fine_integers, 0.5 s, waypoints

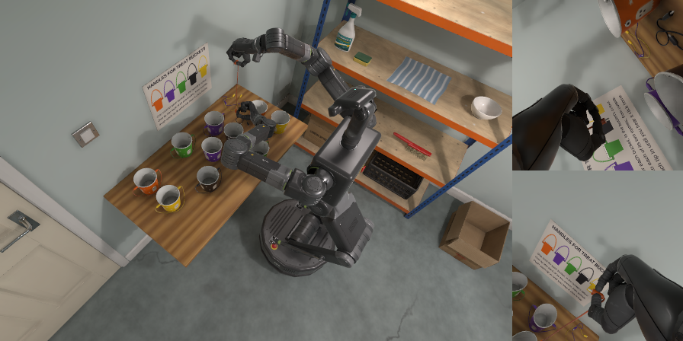R 574 -4 1333, 30 6 -95, 93 18 31, 0, tips 18 35 107, 19 54 108, 7 45 63, -10 43 56, -22 42 51. L 581 -23 1023, 91 37 -18, -38 93 0, 0, tips 17 -40 106, 20 -51 107, 6 -43 68, -10 -40 60, -21 -40 55. Base. Camera -65 790 2143, 27 -45 -85, -80 -60 7
57362,-358,133318,18627,22484,3526,0,1784,3514,10689,1879,5377,10804,674,4499,6271,-983,4318,5567,-2197,4179,5085,58058,-2279,102300,-3393,17317,2806,0,1743,-3994,10602,2002,-5056,10722,622,-4336,6808,-953,-4024,6050,-2114,-3951,5492,0,0,0

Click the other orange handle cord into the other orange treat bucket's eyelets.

57364,-365,133318,18624,22484,3520,25,1806,4614,10188,2240,4071,9805,671,4505,6268,-1001,4256,5624,-2147,4150,5174,58058,-2280,102300,-3391,17315,2809,0,1861,-4378,10413,2039,-4710,10512,623,-4439,6412,-1049,-4146,5789,-2139,-4132,5252,-1,-2,-3
